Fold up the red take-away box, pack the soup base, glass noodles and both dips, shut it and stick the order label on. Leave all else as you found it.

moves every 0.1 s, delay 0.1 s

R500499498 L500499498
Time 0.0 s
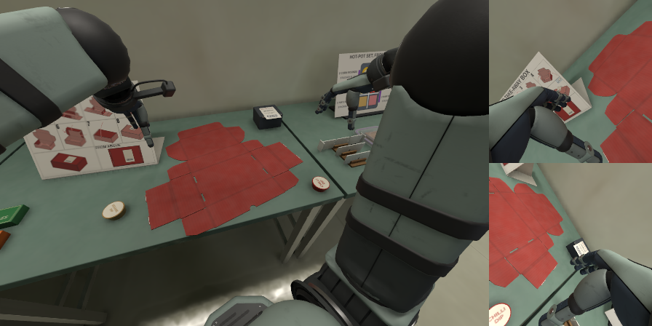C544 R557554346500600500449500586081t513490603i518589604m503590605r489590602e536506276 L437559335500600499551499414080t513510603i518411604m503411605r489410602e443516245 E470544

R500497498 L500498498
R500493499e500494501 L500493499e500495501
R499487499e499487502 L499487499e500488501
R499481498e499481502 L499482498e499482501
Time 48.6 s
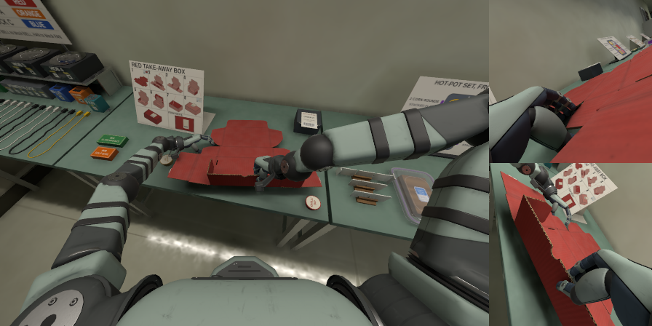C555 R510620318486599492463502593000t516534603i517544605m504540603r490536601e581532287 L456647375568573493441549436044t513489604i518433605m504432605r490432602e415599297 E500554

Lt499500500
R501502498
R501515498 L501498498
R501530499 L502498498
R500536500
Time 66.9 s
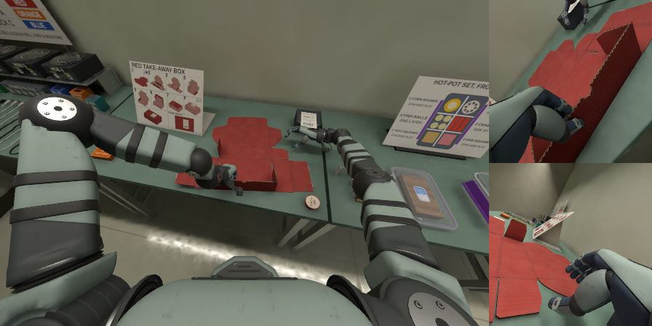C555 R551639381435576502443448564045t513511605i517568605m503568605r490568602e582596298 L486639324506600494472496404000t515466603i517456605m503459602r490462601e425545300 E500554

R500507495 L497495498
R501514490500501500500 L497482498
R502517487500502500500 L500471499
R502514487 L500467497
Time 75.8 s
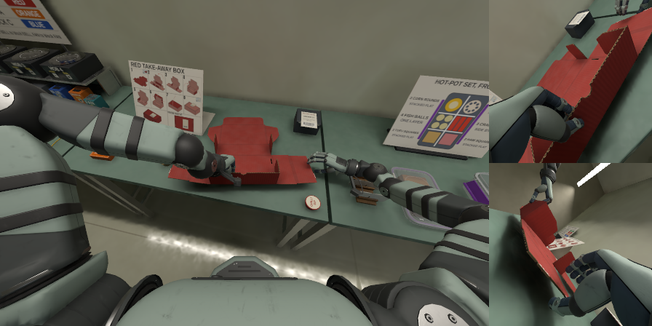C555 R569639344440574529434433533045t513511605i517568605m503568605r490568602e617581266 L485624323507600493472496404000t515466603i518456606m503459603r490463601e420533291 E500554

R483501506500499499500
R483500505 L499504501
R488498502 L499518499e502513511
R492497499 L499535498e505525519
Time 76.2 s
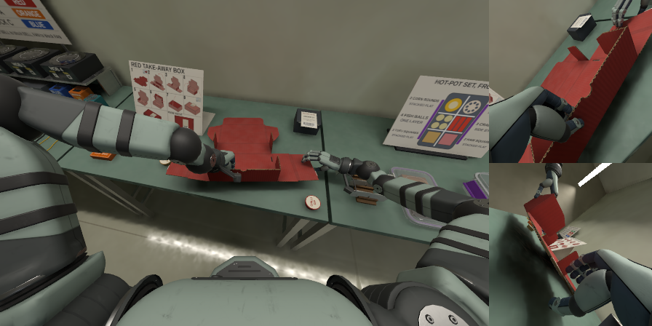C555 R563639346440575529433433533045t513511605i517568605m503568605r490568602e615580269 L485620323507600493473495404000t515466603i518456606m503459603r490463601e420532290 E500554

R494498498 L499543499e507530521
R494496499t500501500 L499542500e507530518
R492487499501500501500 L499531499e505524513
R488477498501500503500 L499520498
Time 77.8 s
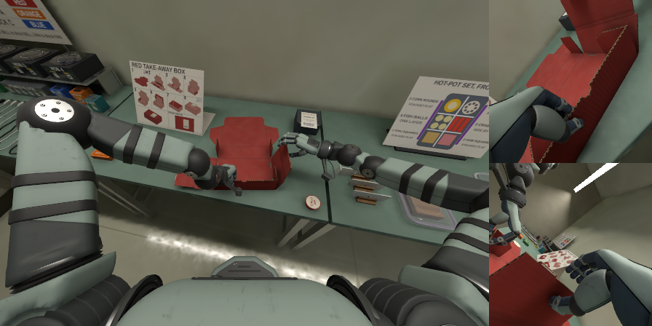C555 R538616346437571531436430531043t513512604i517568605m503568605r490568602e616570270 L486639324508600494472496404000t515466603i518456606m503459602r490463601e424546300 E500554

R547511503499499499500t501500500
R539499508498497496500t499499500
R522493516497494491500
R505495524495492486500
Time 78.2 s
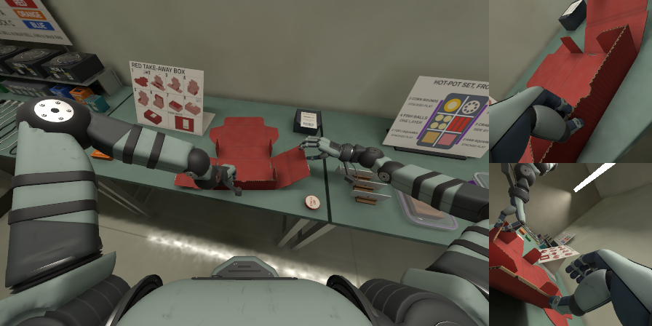C555 R557620348438573529434431530043t514512604i517568605m503568605r490568602e617572267 L486639324508600494472496404000t515466603i518456606m503459602r490463601e423546300 E500554

R495496528495491484500
R490497528495490483500
R484499526497491482500
R477501524500492482500
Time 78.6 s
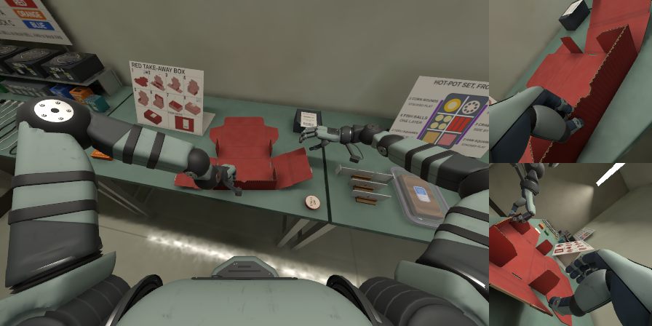C555 R558619358452586516417449524044t513512604i517568605m503568605r490568602e608565280 L486639324508600494472496404000t515466603i518456605m503459602r490463601e423546300 E500554

R469505521503493482500
R463508518505494482500
R458510517506494481500
R457511517507495481500
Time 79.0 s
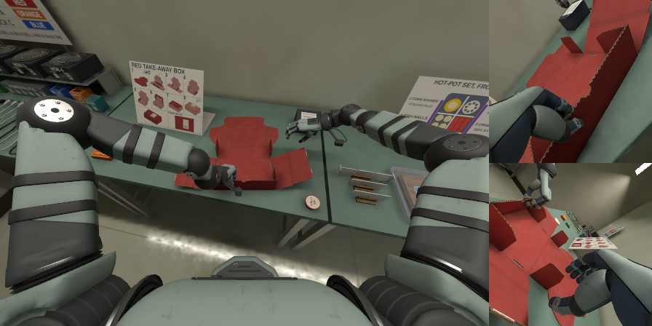C555 R547622367474595514405472514044t513512604i517568605m503568605r490568602e593558293 L486639324508600494472496404000t515466603i518456605m503459602r490463601e423546299 E500554

R456511517507495482500
R460510515507495484500
R474506509505496490500
hold
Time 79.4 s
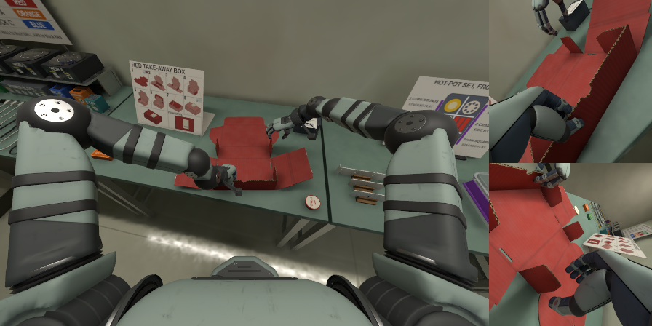C555 R530627374498597523400497505044t513512604i517568605m503568605r490568602e574553301 L486639324508600494472496404000t515466603i518456605m503459602r490463601e423546299 E500554

R500500500500500499500
R501500499
hold
hold
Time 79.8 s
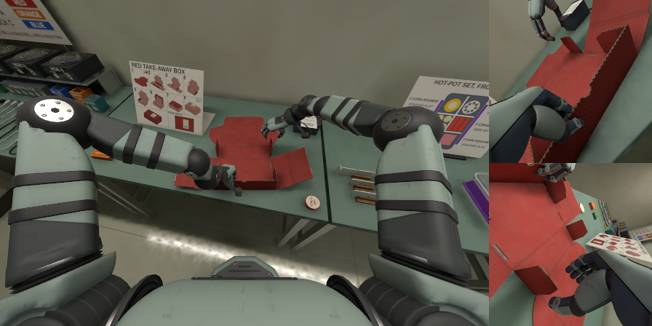C555 R528627375501597524400500503044t513512604i517568605m503568605r490568602e571553302 L486639324508600494472496404000t515466603i518456605m503459602r490463601e423546300 E500554

hold
R500500499
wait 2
R501511500t500502500i500498500m500498500r500498500
R501522501t500505500i500495500m500495500r500495500
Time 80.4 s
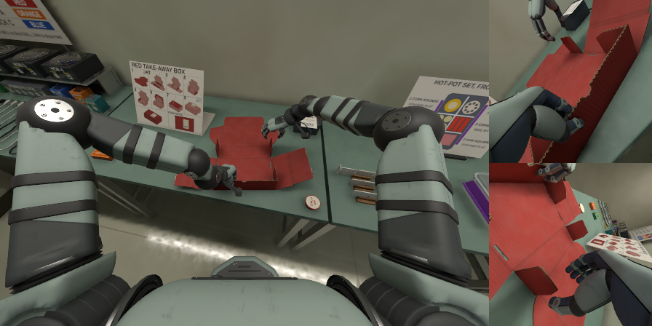C555 R528627375501597524400500503044t513512604i517568605m503568605r490568602e571552302 L486639324508600494472496404000t515466603i518456605m503459602r490463601e423546299 E500554

R501526501
R500520500t500505500i500495500m500495500r500495500
R499512499t500504500i500496500m500495500r500495500
Rt500504500i500496500m500495500r500495500
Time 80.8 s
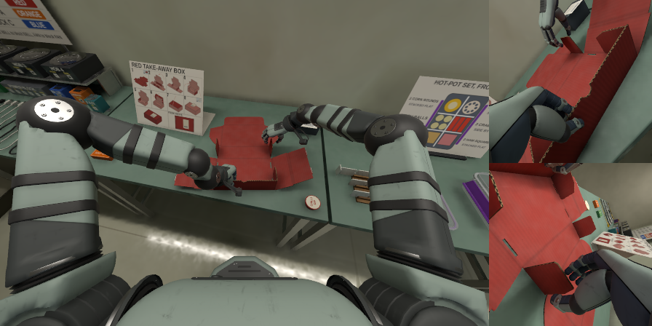C555 R529636375501597524400500503034t513516605i517563605m503562605r490563602e571558304 L486639324508600494472496404000t515466603i518456605m503459602r490463601e423546299 E500554

Rt500504500i500496500m500495500r500495500
Rt500504500i500496500m500495500r500495500
Rt500504500i500496500m500495500r500495500
Rt500505500i500496500m500495500r500495500
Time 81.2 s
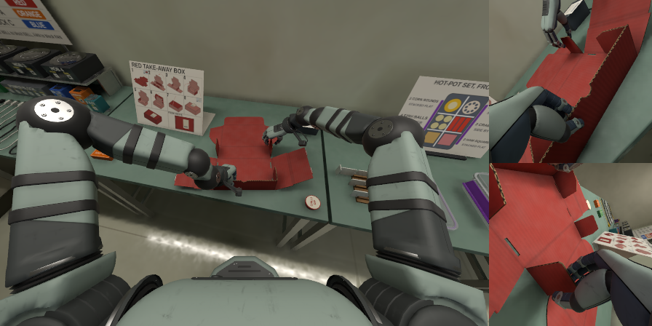C555 R528637375501597524400500503024t513521605i517558605m503556605r490557602e570559304 L486639324508600494472496404000t515466603i518456606m503459602r490463601e423546299 E500554

Ri500496500m500495500r500495500
Rt500504500i500496500m500495500r500495500
Rt500505500i500496500m500495500r500495500
Rt499505500i500496500m500495500r500495500
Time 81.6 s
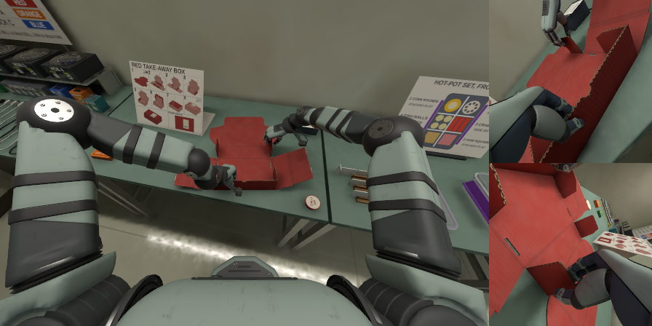C555 R528637375501597524400500503014t513526605i517553605m503550605r490550602e570559304 L486639324508600494472496404000t515466603i518456606m503459602r490463601e423546299 E500554

Rt499505500i500495500m500495500r500495500
Rt500505500i500495500m500495500r500495500
Rt500505500i500495500 L498506497t502477488i498516492m501504498r500502499
Rt500501499i500495500m500499499 L498502497t500494498i500504499m500501500r500501500
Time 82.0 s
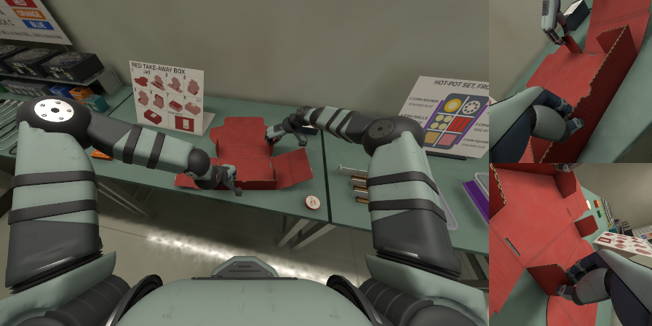C555 R528637375501597524400500503003t512531605i517548605m503545606r490544602e570559304 L486639324508600494472496404000t515466603i518456606m503459602r490463601e423546299 E500554

Rt500504499i500498500m500498499r500497500 L499499497t500501500i499500500m500499500r500499500
Rt501509497i500498498m500496498r500498499 L499499498i499500500
Rt501515495i500495497m500495498r500498499 Lt500500499i499499499m500499499r500499500
Rt502517494i500494497r500497499 Lm500498500r500498500
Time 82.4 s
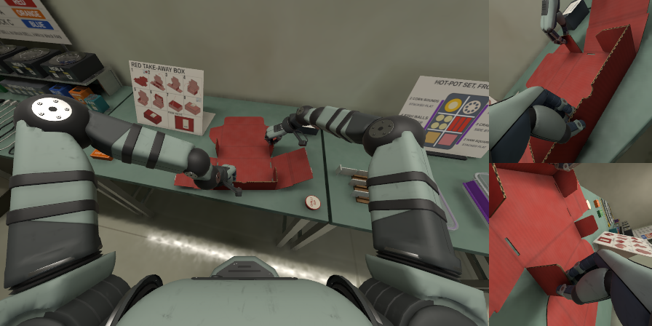C555 R528637375501597524400500503000t513531605i517544605m503544606r489542603e570559303 L486639323507600493472495404000t516469604i518455606m503458603r490462601e424545299 E500554

Ri500495498m501495498 Lt500502499i500496499m499496500r500496500
Rt501515494m501494497r501497499 Lt498507501i500490500m499491502r500490501
Rr501496498 L501494499t497512501i500488500m500487502r500483501
L501478500500502500500t497516501i500488500m501486502
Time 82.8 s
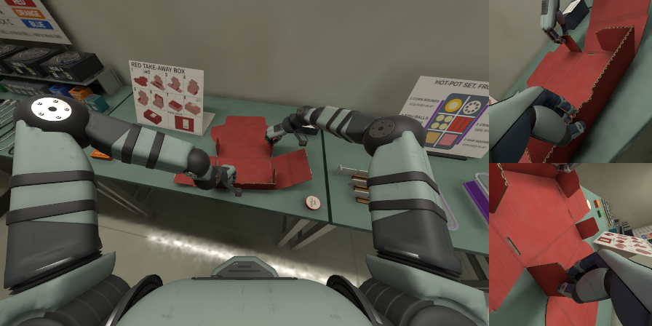C555 R528637375501597524400500503000t513533605i518544605m503544606r489542603e571559303 L486639323507600493472495404007t515472603i518450605m502454603r490457601e424545298 E500554

L502466502500506501500t498513500i500489500m501486501r500486500
L505470505501512502500t499511500i500489500m501487501r500486500
L507481507500517502500t500510500i500489500m501488500r500485500
L508490508500519502500t500510500i500489500m500488500r500486500
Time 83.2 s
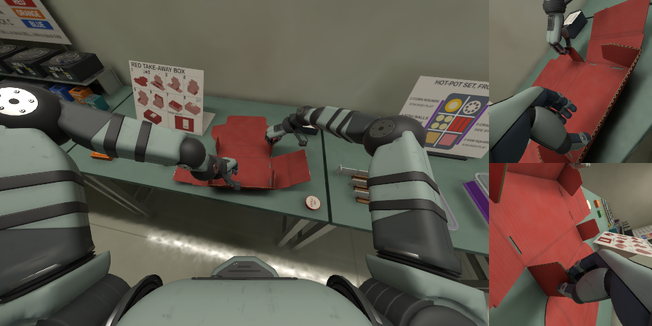C555 R528637375501597524400500503000t513533604i518544605m503544606r489541602e571559303 L487629324505600493464495407040t512488604i518435605m503436605r490438602e421538294 E500554

L508493509500519502500t500510500i500489500m500489500r500488500
L508495508500519503500t500506500i500493500r500492500e497507503
L508496508500519503500
L508496508500519502500
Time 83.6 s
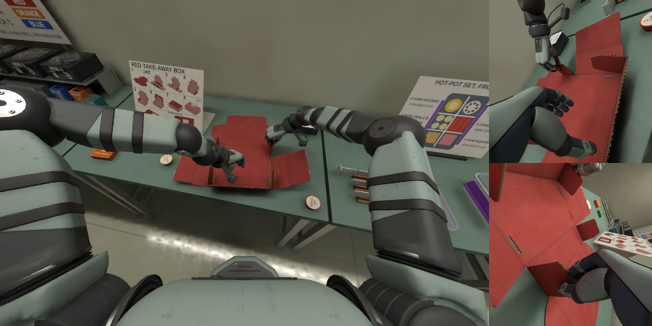C555 R528637375501597524400500503000t513533604i518544605m503544606r489541602e571559303 L490625328499600492440493420064t512500604i518422605m503423605r490422602e419539294 E500554

L508496508500519502500
L508496508501519503500
L508497508501519503500
L508499508500519502500
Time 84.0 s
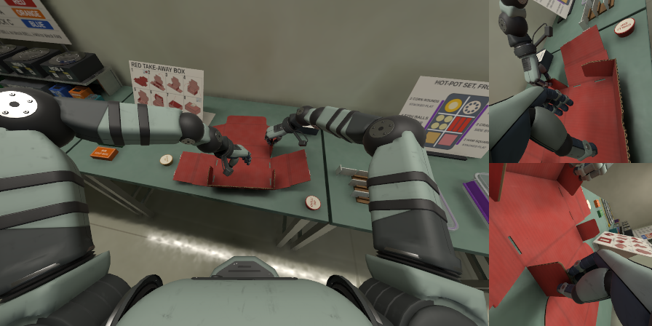C555 R528637375501597524400500503000t513533604i518544605m503544606r489541602e571559303 L493624331494600492422491437066t512500604i518422605m503422605r490421602e421540295 E500554

L509503508500519502500
L509510508500519503500
L510519506500517502500
L509535504500511501500
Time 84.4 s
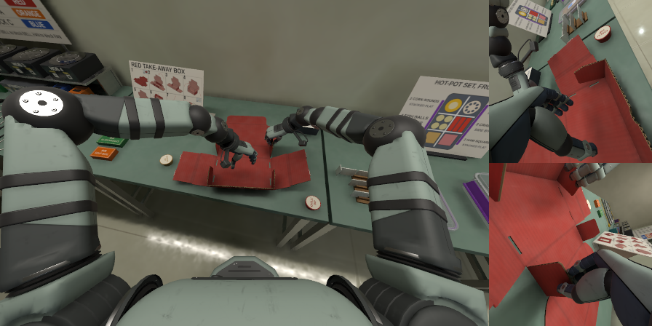C555 R528637375501597524400500503000t513533604i518544605m503544606r489541602e571559303 L497625336488599495407487465066t512500604i518422605m503422605r490421602e427542298 E500554

L506547501
L504546499e510532513
L502538499e507529510
L501530499e506523507
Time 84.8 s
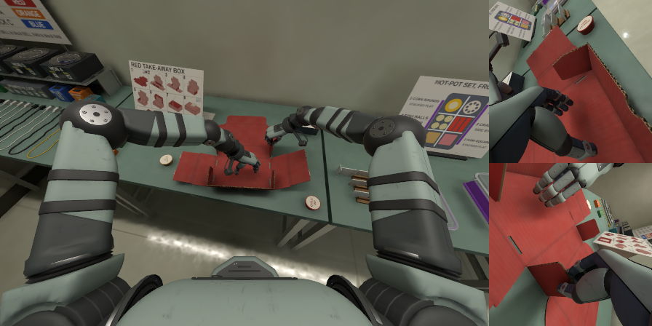C555 R528637375501597524400500503000t513533604i518544605m503544606r489541602e570558303 L500642337487599496404486474066t512500604i518422605m503422605r490421602e432552303 E500554

L500522499e505517505
L499511499e504510503
Le503507502
L497510498499500503500i500497500m500498501
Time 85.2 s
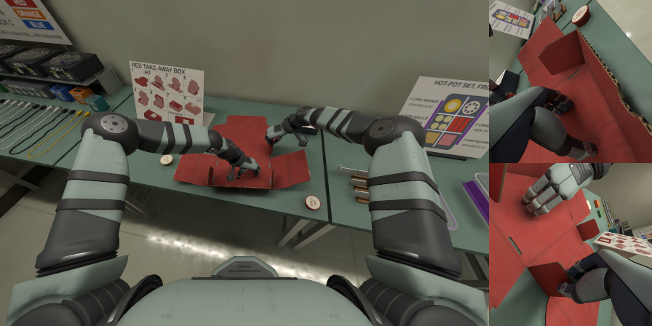C555 R529637375501597524400500503000t513533604i518544605m503544606r489541602e571559304 L501649338489599497404488474064t512500604i518424605m503423605r490421602e433558305 E500554

L497510498m500497501
Li500496500
R500499498500501500500 Li500495500m500496501
R500496492499504500500e509493495
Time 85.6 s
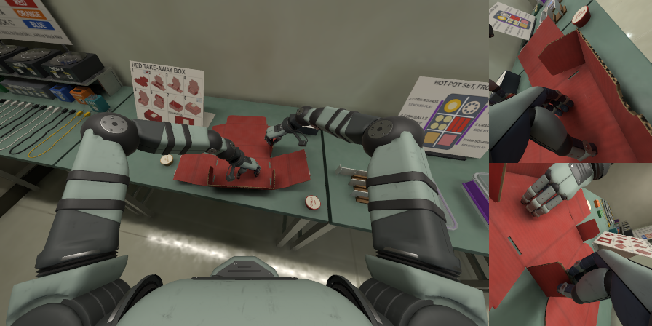C555 R529637376501597524400500503000t513533604i518544605m503544606r489541602e571559304 L501650338490599498404489474064t512500604i518424605m503423605r490421602e433558306 E500554

R500493486499506500500e513487493 Li499494500m500495501
R499493481498505501500e512485492
R499495480 Li499494500m500495501
R499498479 Li499493499
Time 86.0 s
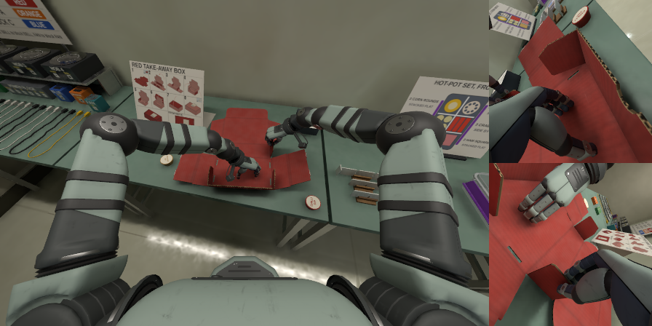C555 R528635371502597524400500509000t512532605i518543604m503544606r489541602e575554301 L501649338490599498404490474064t512500604i518424606m504423605r490421602e433558306 E500554

R499501478497500500500i499497499 Lm500494500
R500503479
R500504481497500500500t506516494r502494497 Li499493499
R501504487 Li499493499
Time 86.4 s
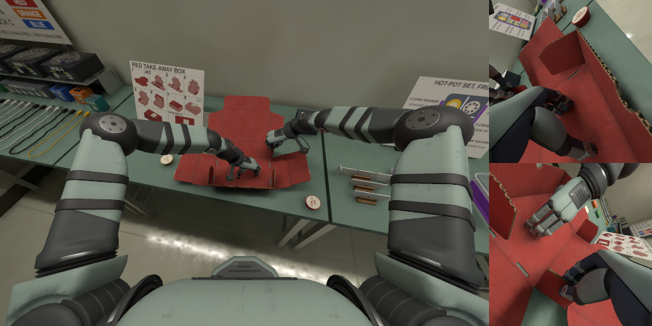C555 R528634364502597523400500509000t508532604i517543604m503543605r489543603e578549299 L501649338490599498404490474065t512500604i518423606m504422605r490421602e433558306 E500554

Rt508516495 Li499493499
Ri500498499r501496498 Lm500495501
Li498492498
R501505495t508517494
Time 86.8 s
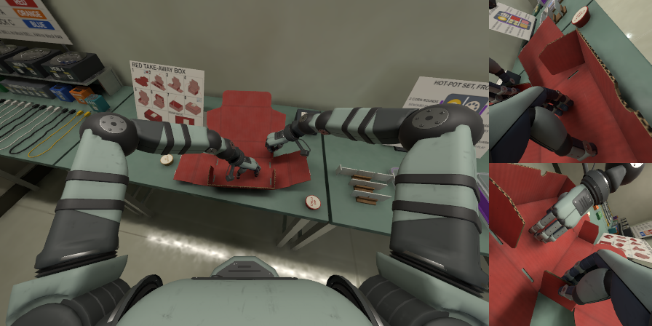C555 R528634362502598522400500509000t509532605i517543604m503543605r490543602e579548298 L501649338490599498404490474066t512500604i518422606m504422605r490421602e433558306 E500554

R501506487
R501509480498501500500 Lm499494501
R500514478 Li500499500
R500517479497501500500t509517494r500496498 Li501501500m499492502
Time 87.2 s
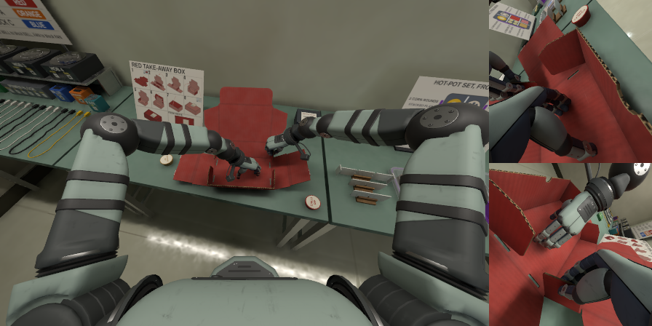C555 R527635357502598521400500509000t510532605i517543604m503543605r490543602e580547297 L501650338490599498404490474068t512500604i516416604m504423604r490421602e433558306 E500554

R500519483497502500500 Li501502501m499492502
R499519487497504500500 Li501504501m499492502
R498519491498507500500 Li501504501m499491502
R498516494498507500500 Li502505501m499491502
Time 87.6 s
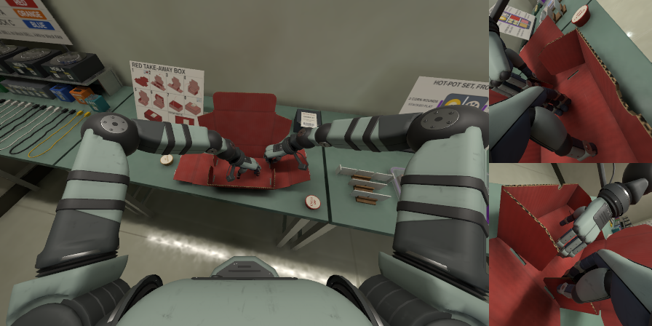C555 R526641351502598519401500513000t513532605i517544604m503543605r490543602e582548297 L501650339490599498404489474068t512500604i516416604m504423604r490421602e433558306 E500554

R500511497499505500500 Li502506501m499490502
Li501506501
Rt504515494m500495498 Li501506501
Li500506501m499489502
hold
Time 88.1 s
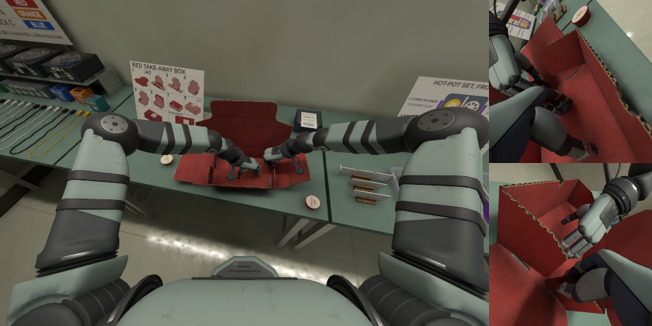C555 R525643350503598519402500518000t514533605i517544604m503543605r490543602e582549298 L501649339490599498404490474066t512500604i518420605m503423605r490421602e433558306 E500554

R501503500 Li500506501m499488502
R501502499500500500500 L497504498m499488501
R501502499 L497485498m499487501
Rt503515494r501496498 L498465498i500499500
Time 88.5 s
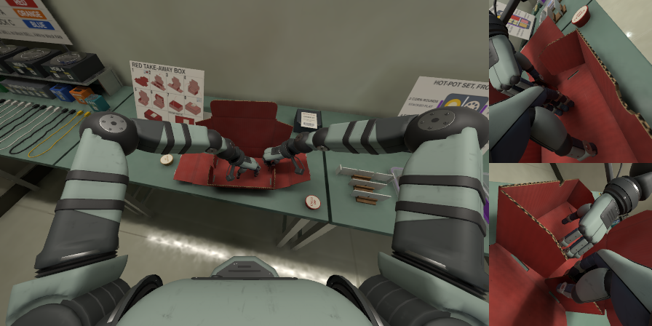C555 R525643350503598519401500517000t514533605i517544605m503543605r490543602e582549297 L501649338489599498404489474064t512500604i518425606m503422606r490421602e433558306 E500554

L500450498i500496499m500501499
L495449497500500498500m501508499
L482459499501501493500m501509499e467486486
R500502499t502514495i500494498r500498499 L469472500502502488500
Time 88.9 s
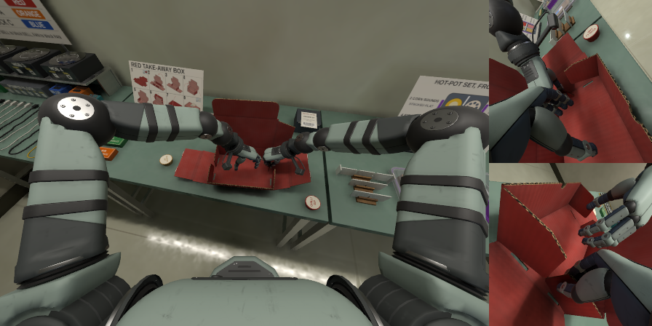C555 R525643349503598519401499517000t514534604i517545605m503543605r490542601e581548296 L499630337490599497404489474068t512500604i518422605m503417606r490421602e430546301 E500554

L461487501503503484500
L459497501503503483500
L460502501503503483500
L461502501503503483500
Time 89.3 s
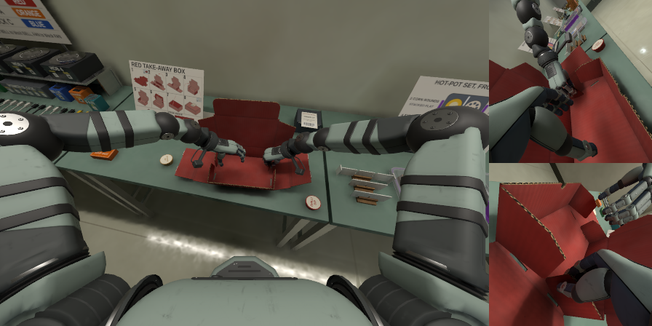C555 R525643349503598519402500517000t514534604i517545605m503543605r490542601e582549296 L484625338512599501403512478066t512500604i518422605m504421605r490421602e409549293 E500554

Rt501514494 L462502501504503483500
L462503501504503484500
L461503500503503483500
L466502500502503485500
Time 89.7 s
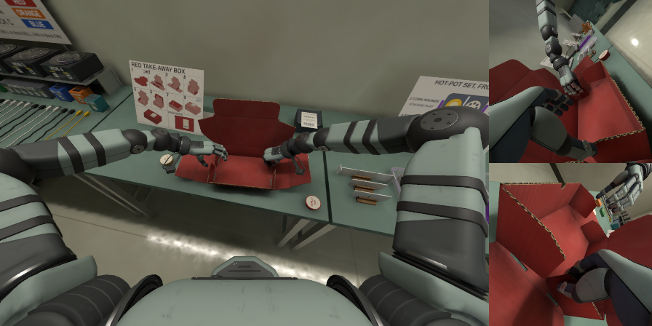C555 R525643349503598519402500517000t514534604i517545605m503543605r490542601e582549296 L471625339534594505408534483066t512500604i518422605m504421605r490421602e392558283 E500554

Rt500514495m501494497 L481501500501501492500
L495500500
L502500499500500500500
hold
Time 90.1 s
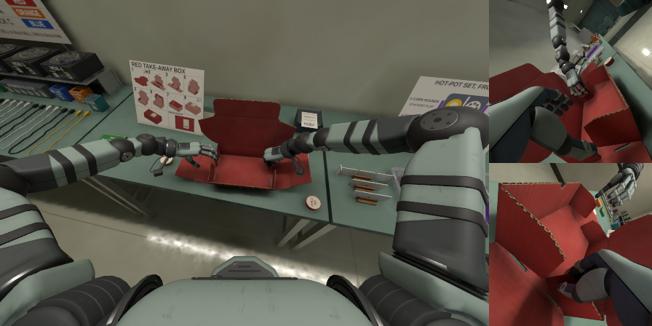C555 R525643349503598519402500517000t514534604i517545605m503543605r490542601e582549296 L462626339547588506413547485066t512500604i518422605m504421605r490421602e387564279 E500554

hold
Lt502499501i500498500
Lt522486501i500490498m500494500r500498500
Lt543464492i502479493m500482500r499490498
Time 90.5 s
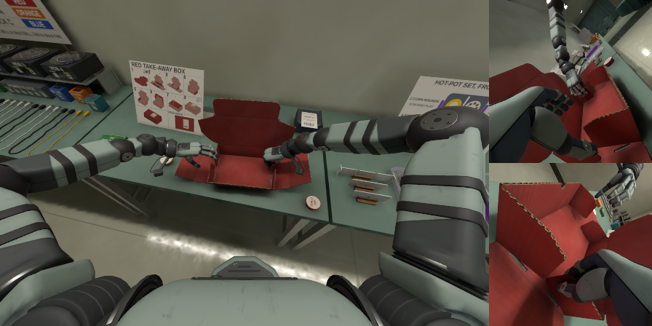C555 R525643349503598519402500517000t514534604i517545605m503543605r490542601e582549296 L462626339547588506413547486066t513500604i518421605m504421605r490421602e387564279 E500554

Lt545443476i503471486m500467492r498477495
Lt522434463i503472483m500462485r496464484
Lt493444464i502482487m500474485r497473486
Li501492492m500489491
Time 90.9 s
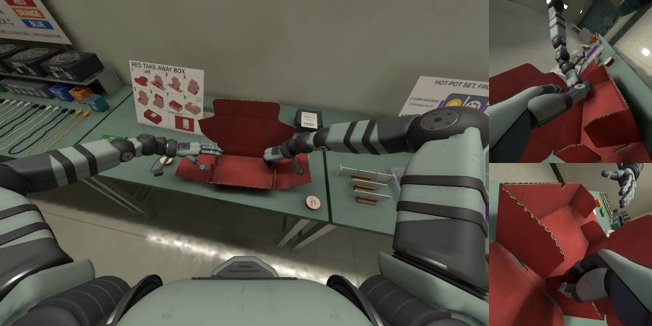C555 R525643349503598519402500517000t514534604i517545605m503543605r490542601e582549296 L462626339547588506413547486045t565447584i521391593m503387599r488397597e387564279 E500554

Rt499514494r500499500 Lt487487492m500494494r499493493
Lt494496498i501496495m500494494r499495494
L501506501500501500500t497498499
L502522504500502500500
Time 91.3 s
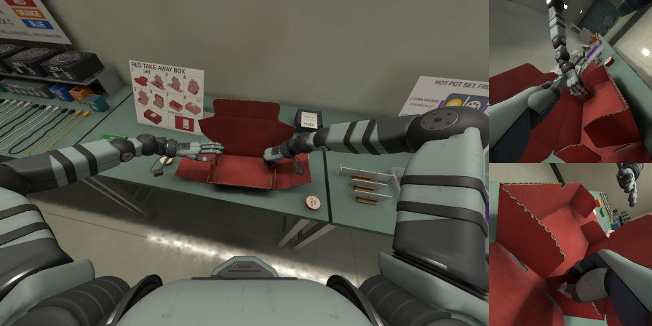C555 R525643349503598519402500517000t513534604i517545605m503543605r490542601e582549296 L462626339547588506413547486024t549415563i522382584m503373588r485380584e387564279 E500554

L502535507500503500500t498499500
L502539508500504500500
L502534508
L502525507501501500500
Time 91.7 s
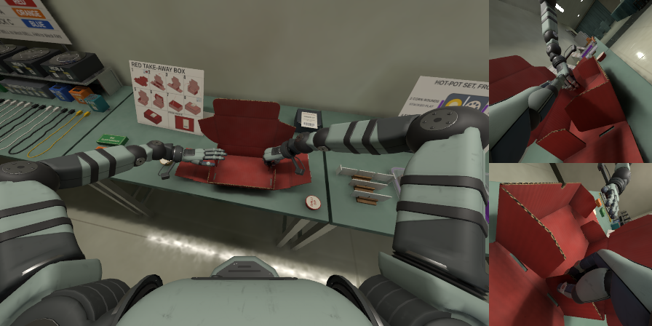C555 R525643349503598519402500517000t513534604i517545605m503543605r490542601e582549296 L463640342547588503412547490025t546413563i522380582m503371585r485379582e392570285 E500554

L502517507
L502511510t501500500
L502510511t501500500
L502510511
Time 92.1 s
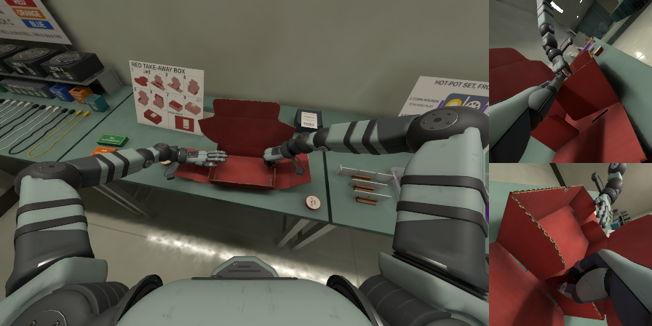C555 R525643349503598519402500517000t513533604i517545605m503543605r490542601e582549296 L463646347547588504413548490023t545412562i522380581m503371585r485379582e396576289 E500554

L502510510
L502509509
L501509508t502502502
L501510506
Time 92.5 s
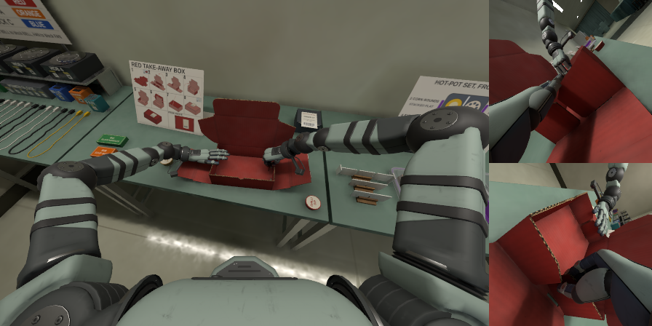C555 R525643349503598519402500517000t513533604i517545605m503543605r490542601e582549296 L464650351547588504413547490023t545411561i522380581m503371585r485379582e400580292 E500554

L500511503t502502502
Lt504503503
hold
Lt505504503
